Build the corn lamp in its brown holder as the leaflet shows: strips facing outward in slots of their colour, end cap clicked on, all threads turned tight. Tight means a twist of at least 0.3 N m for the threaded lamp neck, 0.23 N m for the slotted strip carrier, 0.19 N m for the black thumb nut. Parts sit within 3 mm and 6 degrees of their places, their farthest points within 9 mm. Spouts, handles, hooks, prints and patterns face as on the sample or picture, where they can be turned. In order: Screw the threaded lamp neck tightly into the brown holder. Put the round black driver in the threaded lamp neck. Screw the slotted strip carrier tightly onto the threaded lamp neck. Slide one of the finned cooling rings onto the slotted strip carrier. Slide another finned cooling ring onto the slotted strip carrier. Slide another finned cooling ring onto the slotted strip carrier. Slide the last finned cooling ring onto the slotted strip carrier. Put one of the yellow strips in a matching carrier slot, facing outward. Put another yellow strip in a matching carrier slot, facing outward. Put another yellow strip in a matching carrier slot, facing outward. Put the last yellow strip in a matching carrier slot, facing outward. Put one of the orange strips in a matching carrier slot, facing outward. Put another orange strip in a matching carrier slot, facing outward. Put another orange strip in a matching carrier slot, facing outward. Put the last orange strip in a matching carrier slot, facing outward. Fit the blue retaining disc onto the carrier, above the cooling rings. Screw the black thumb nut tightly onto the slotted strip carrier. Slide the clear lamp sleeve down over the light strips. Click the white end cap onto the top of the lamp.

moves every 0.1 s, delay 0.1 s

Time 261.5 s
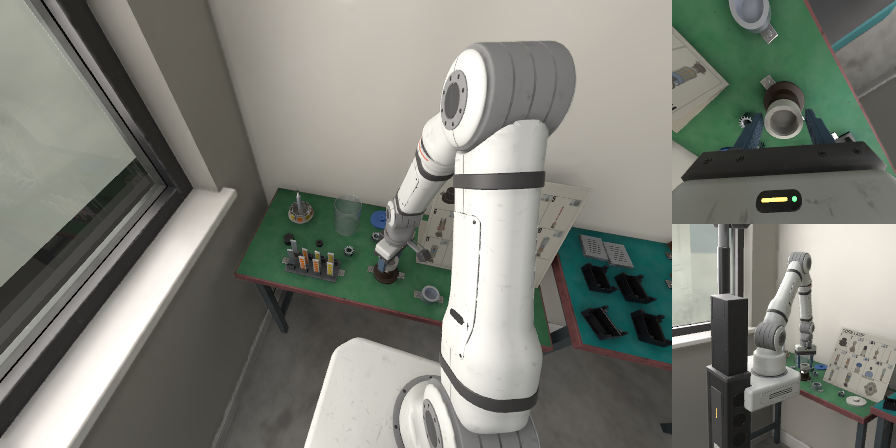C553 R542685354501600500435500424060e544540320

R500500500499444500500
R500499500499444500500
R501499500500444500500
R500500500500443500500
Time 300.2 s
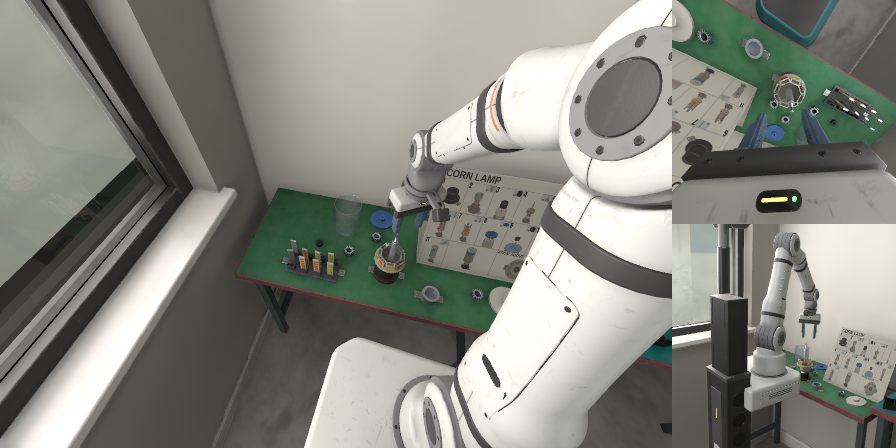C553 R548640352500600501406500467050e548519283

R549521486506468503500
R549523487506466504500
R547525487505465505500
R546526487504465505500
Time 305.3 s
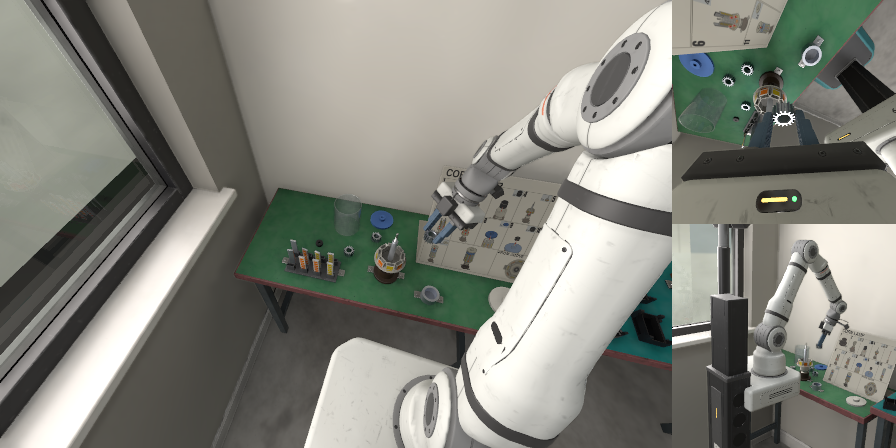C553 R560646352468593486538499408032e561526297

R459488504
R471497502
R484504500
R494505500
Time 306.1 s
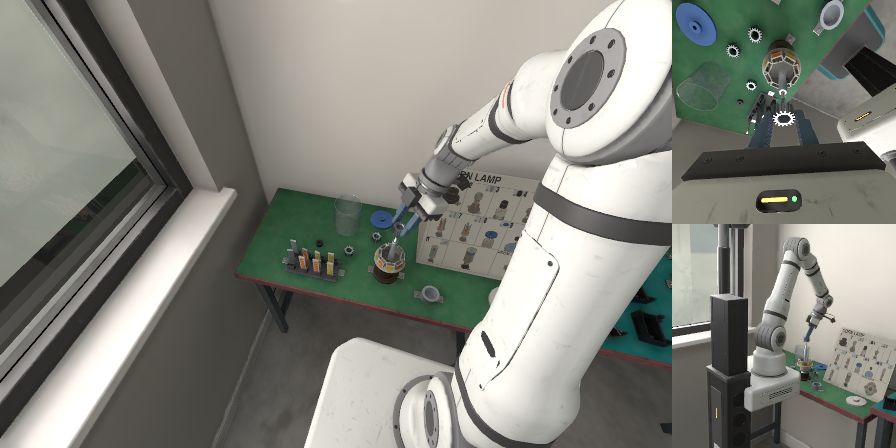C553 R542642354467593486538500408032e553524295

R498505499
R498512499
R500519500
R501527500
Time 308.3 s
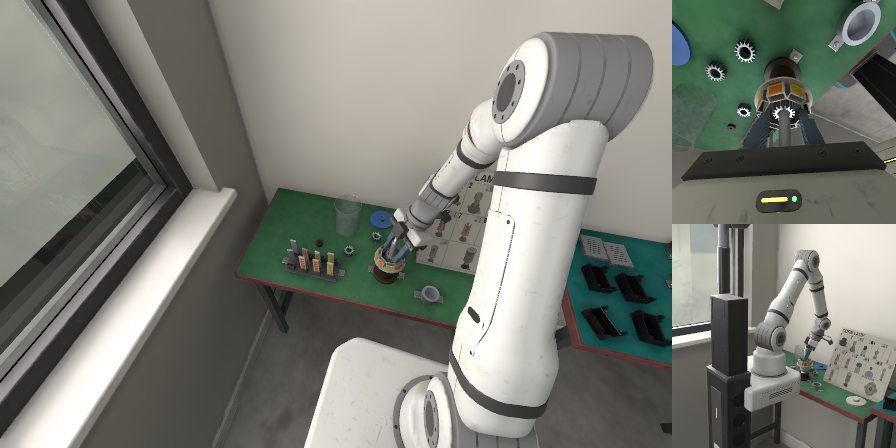C553 R541673354467593487538500408042e555537316

R500458500
R500450499
R500450500
R498457500499500500507
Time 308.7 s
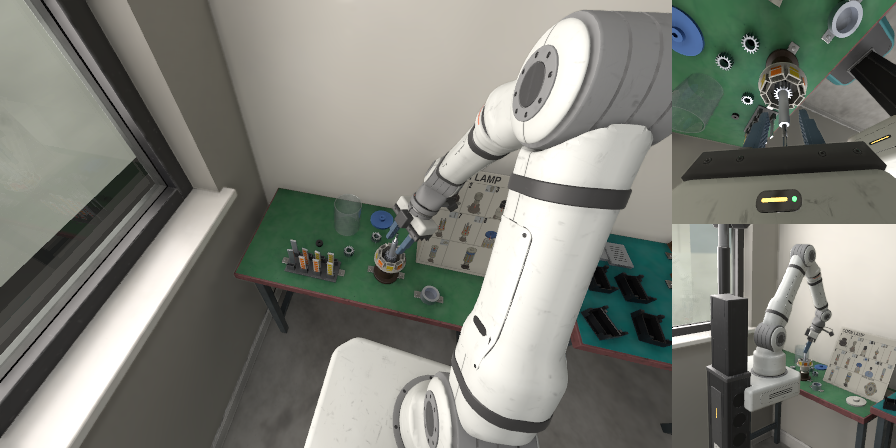C553 R542658354467593487538500408042e554529305

R490472501
R479487503500501500500
R466503508500504500500
R457515514500508500500
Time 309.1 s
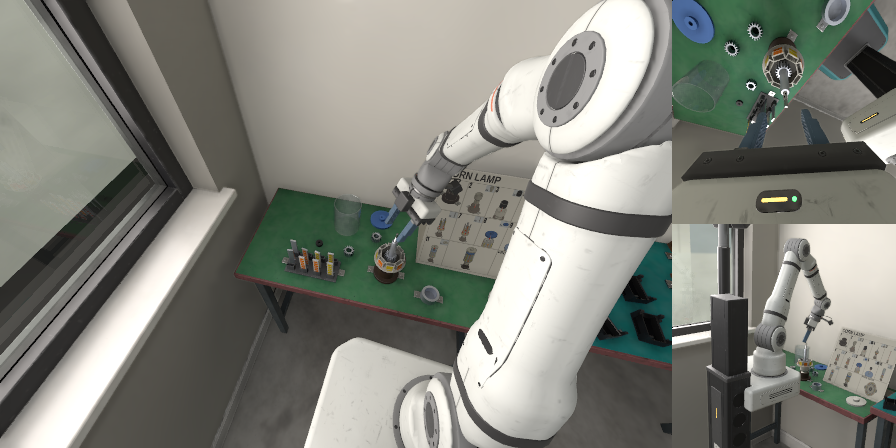C553 R538645354467593486538500407049e551525297

R457526520500509500500
R462534523500509500500
R470540525500509501500
R477544525500510501500
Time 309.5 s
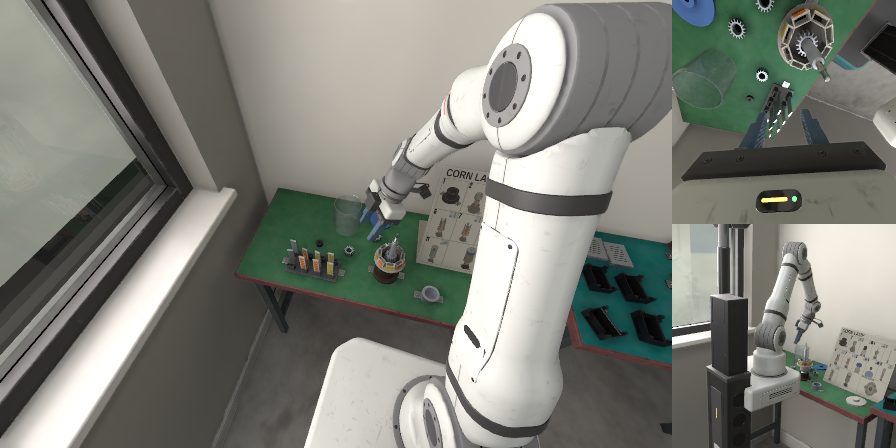C553 R521654361467594490527499404049e545530306

R484549522500510500500
R490552517500509500500
R495553510501507500500
R499551506501505500500
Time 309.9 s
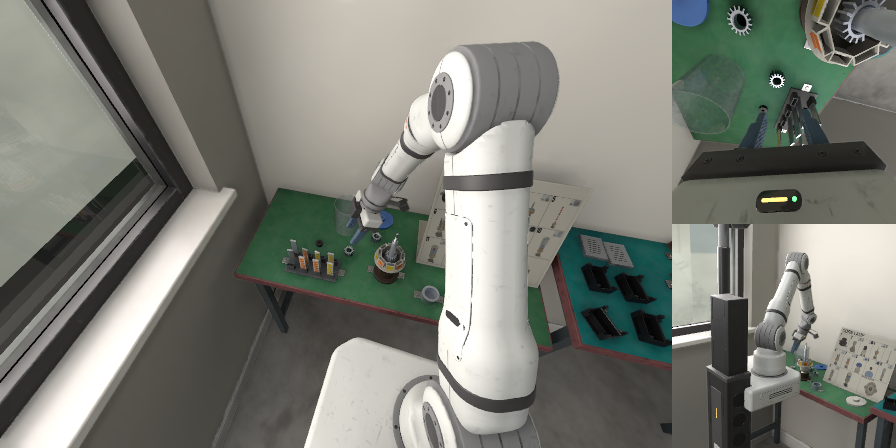C553 R513674370465593493515499401049e540542322

R500541502
R500529500
R500514500
hold
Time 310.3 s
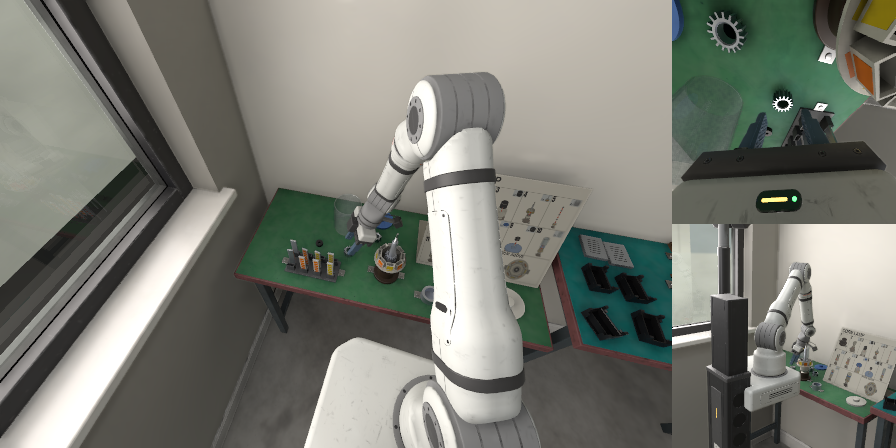C553 R513691371465593495510499401049e538553332

hold
hold
hold
R499504500
R498508500
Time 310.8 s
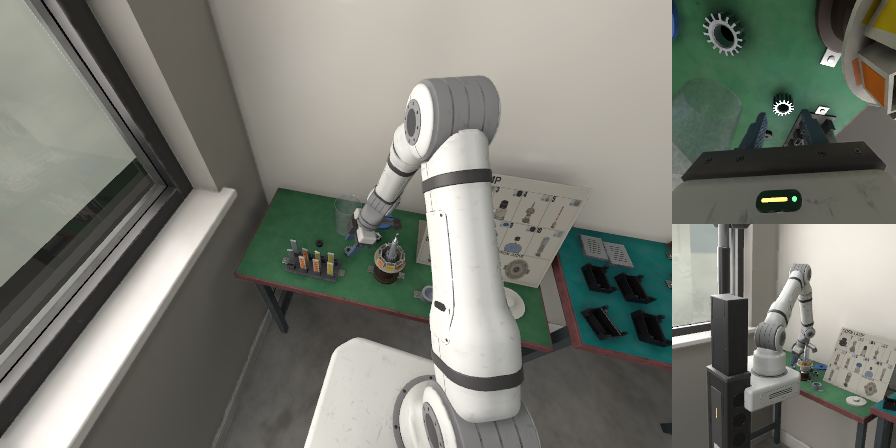C553 R513692372465593496510500401049e538554333

R499512500
R500513500
R500512500
R500510500
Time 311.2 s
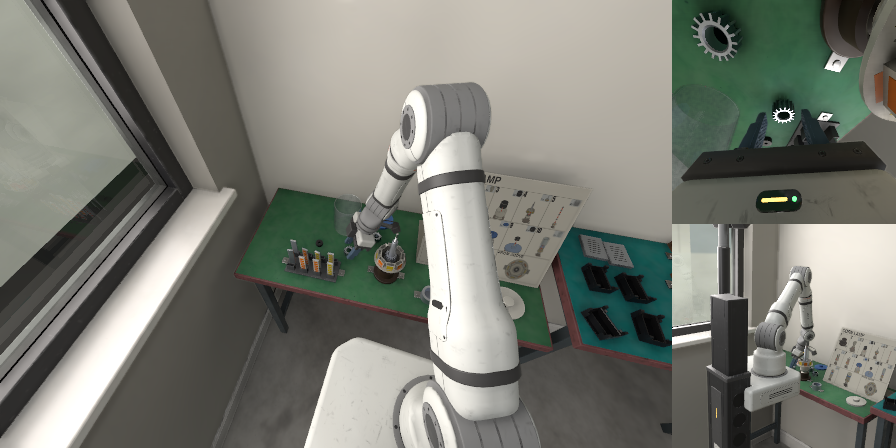C553 R512697372465593496510499401049e538557335

R500506499
hold
R500500500
R500500500500500500460
R500500500500500500460
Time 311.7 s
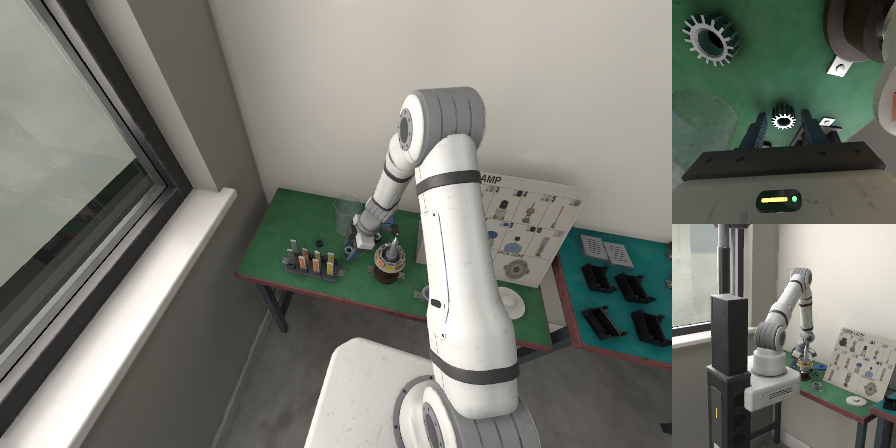C553 R512699372465593496510500401049e538559336

R500500500500500500460
hold
R500500500500500500461
hold
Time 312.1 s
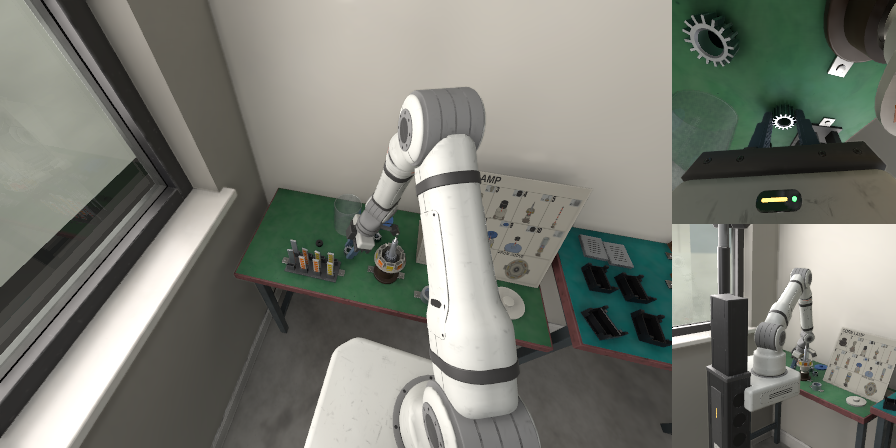C553 R512699372465593496510499401032e537559337

hold
hold
R500487500
R500473500
R500458499500498500500
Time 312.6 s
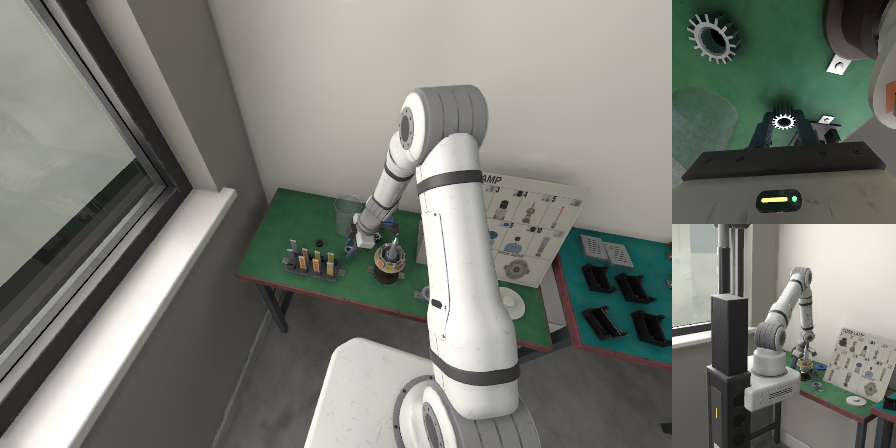C553 R512696372465593496510500401032e538558335

R501450498500497500500
R504445497500495500500
R508445494500493500500
R513447491499491500500
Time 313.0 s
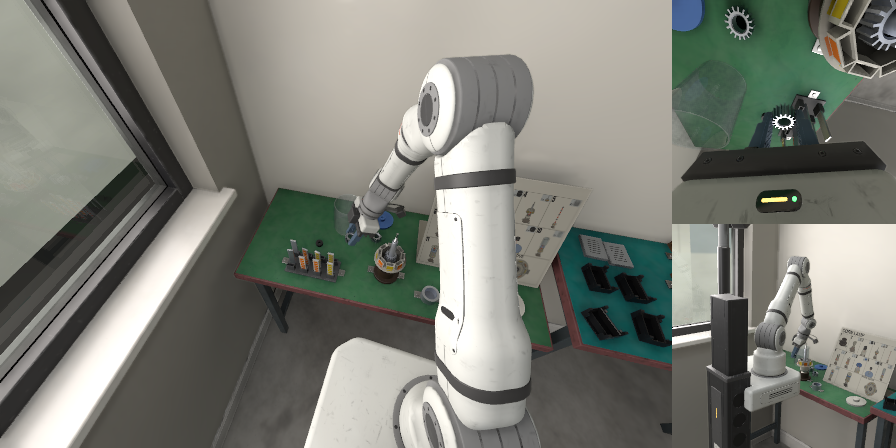C553 R514676371465594495515500401032e539545325

R518449490499491500500
R524452486500492500500
R528456483500492500500
R533461479499491500500
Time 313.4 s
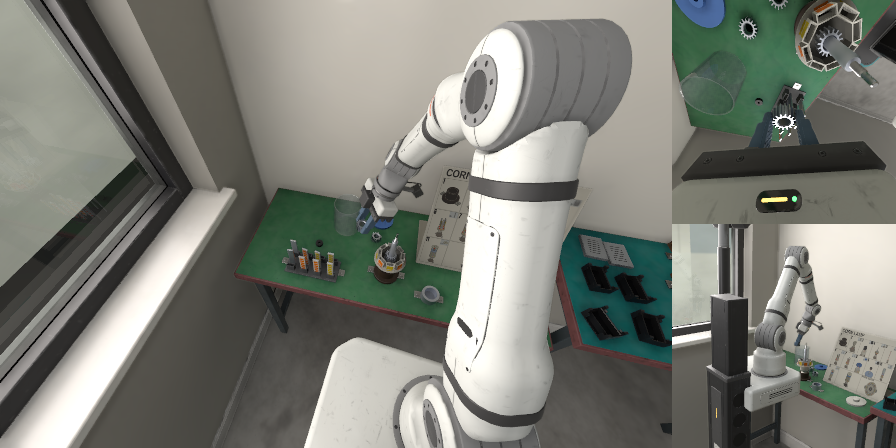C553 R522655366466594491527500404032e544533311

R536466478499491500500
R538474477500493500500
R536483478500495500500
R526496485499497500500
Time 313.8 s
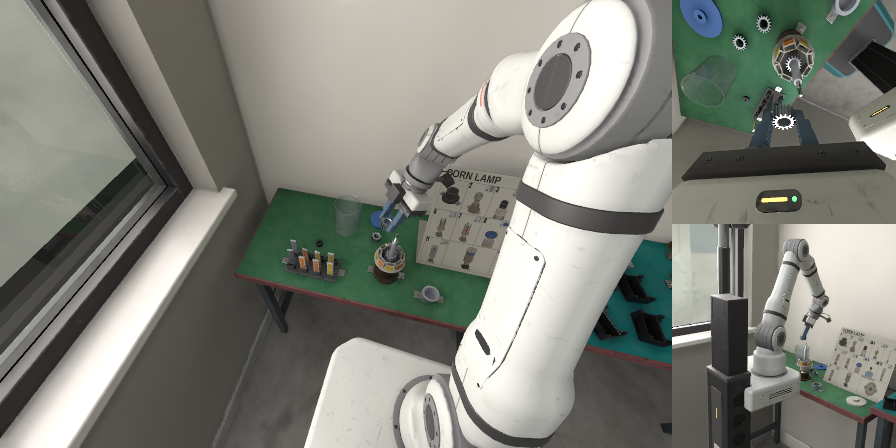C553 R536643357467593487537500407032e550525298

R514506492499498500500
R505508497
hold
hold
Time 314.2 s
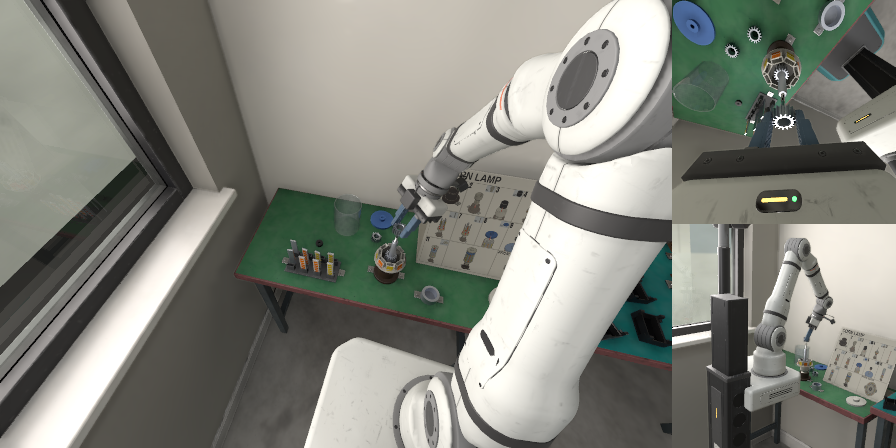C553 R542644353467593485540499408032e553524295

hold
R499503501
R498505501
R498511501
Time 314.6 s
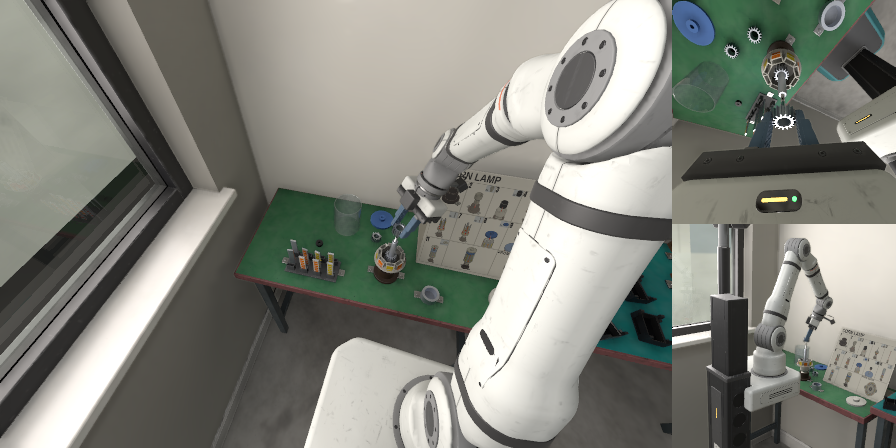C553 R542644354467593485540499408032e553524296

R499516500
R500524499
R501530500
R501533500
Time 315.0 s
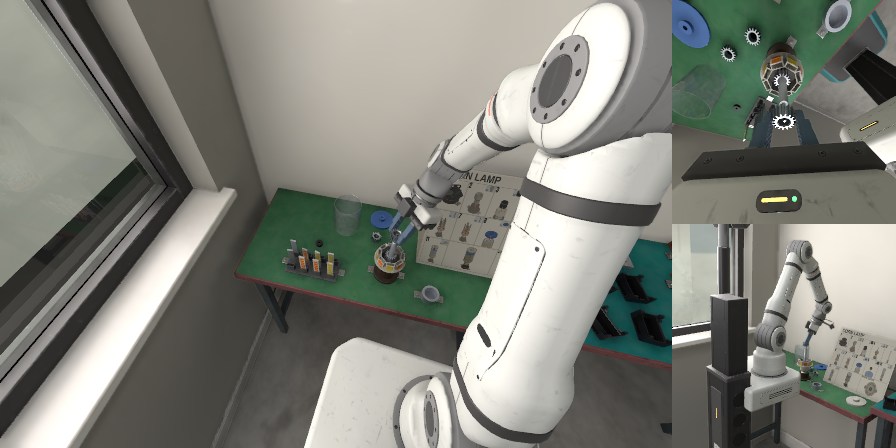C553 R541652354467593485540499408032e553527301

R500533500
R500532500
R500530500
R500524500
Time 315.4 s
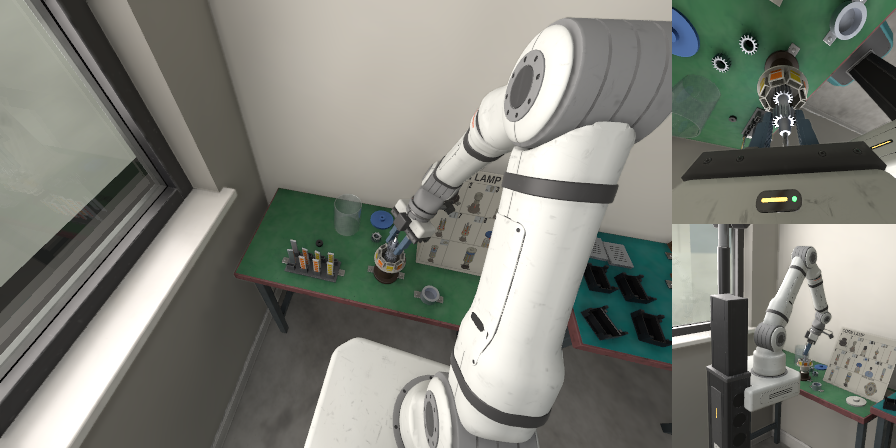C553 R541666354467593485540499408032e555533310

R500516499
R500508499
hold
R500501500
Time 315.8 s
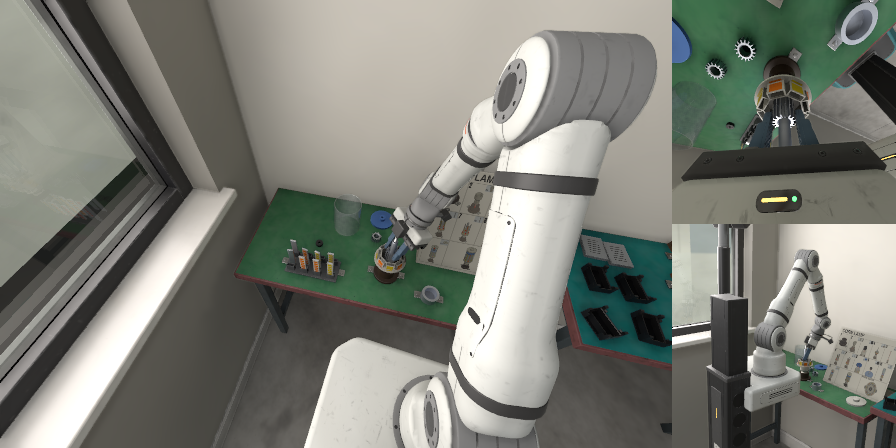C553 R541671354467593486540500408032e555536316

hold
R500501500500500500511
hold
hold
hold
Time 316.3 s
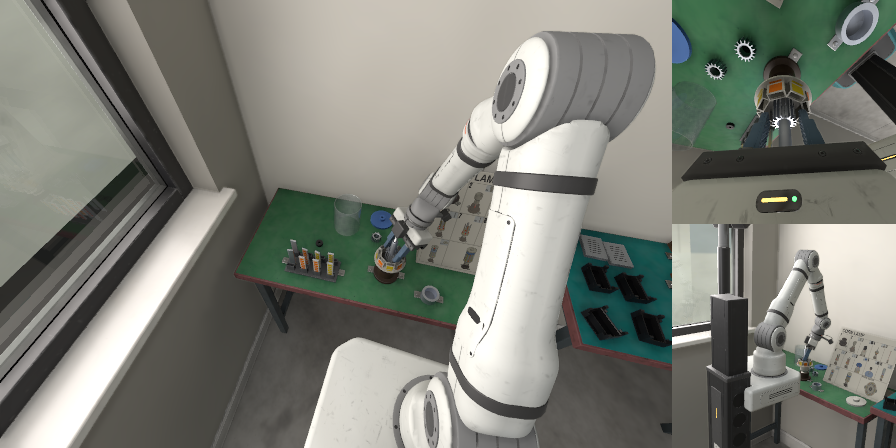C553 R541672354467593485540500408043e555537316

hold
hold
R500486500
R500471500
R500455500
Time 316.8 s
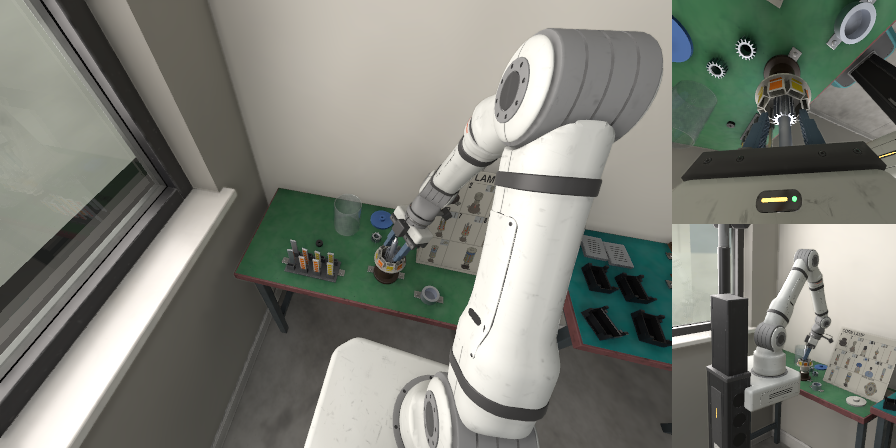C553 R541668353467593485540500408043e555536314

R500449500
R500451501
R502461502500500500507
R513475510500499499500
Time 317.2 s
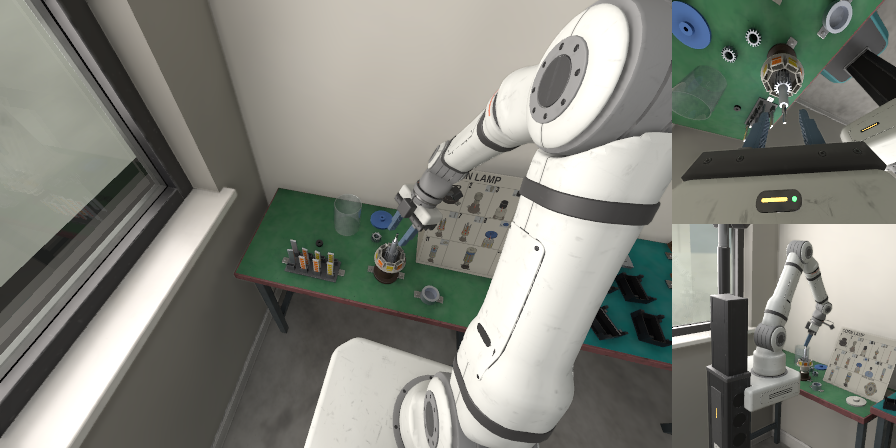C553 R542649354467593486539500408043e554527301

R524490520501497497500
R524512529502494496500
R516531533503491494500
R507547529503490493500
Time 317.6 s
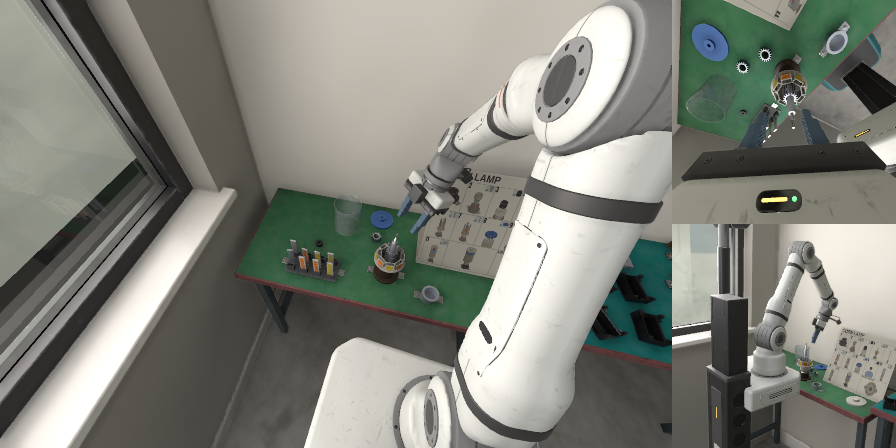C553 R549648363472595486545500410050e555527302

R501554522504490493500
R499557515505490493500
R498558511505490493500
R499557507505491494500
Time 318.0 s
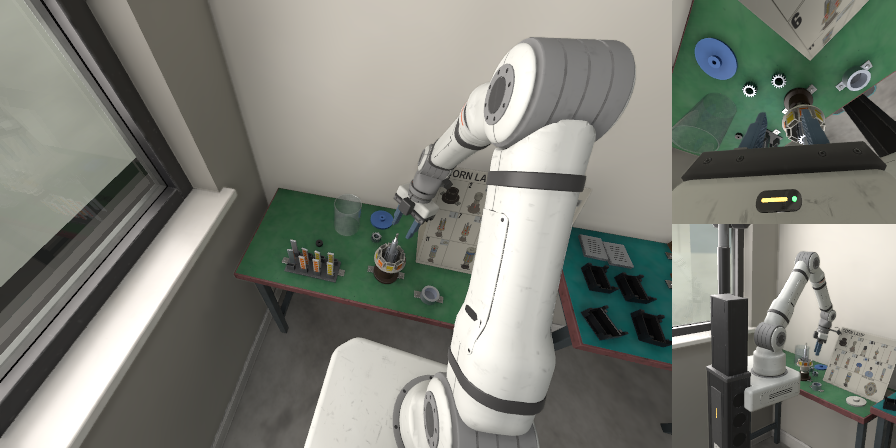C553 R550670371483598488557499418050e555539318

R499554504505492495500
R500543501503495496500
R500531500
R500516501
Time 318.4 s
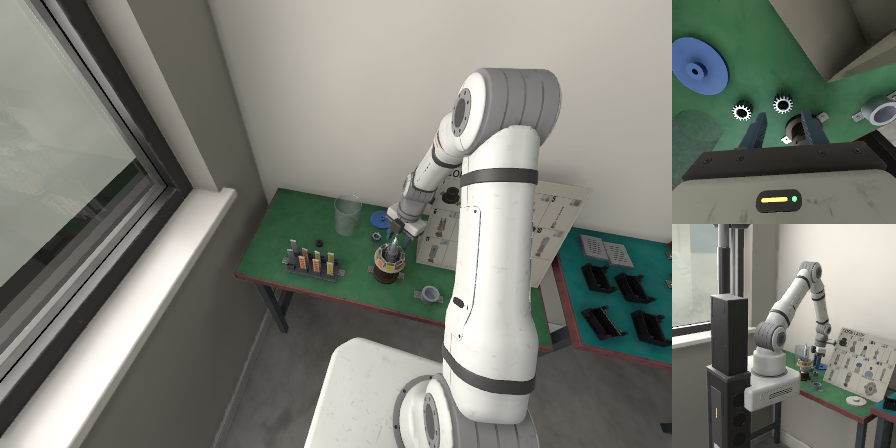C553 R550690373491599491564499424050e553550330

R500505500501500500500
hold
hold
hold
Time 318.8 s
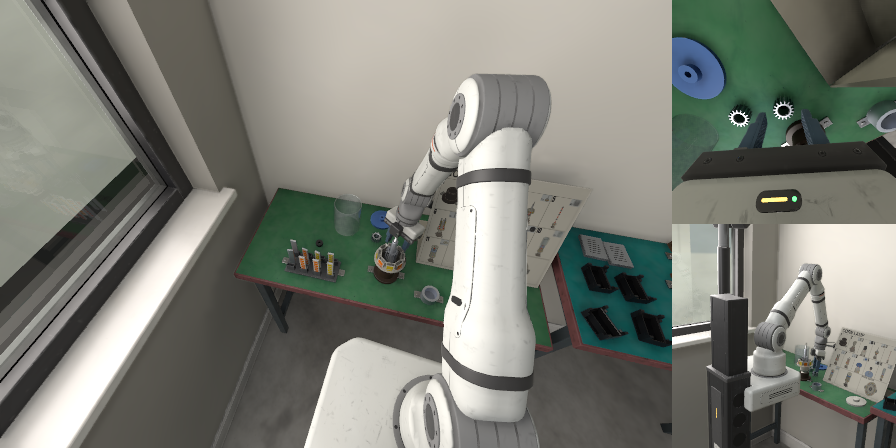C553 R550692373491599492564500424050e553553332

hold
R500507500
R500514500
R500517500
R500514500
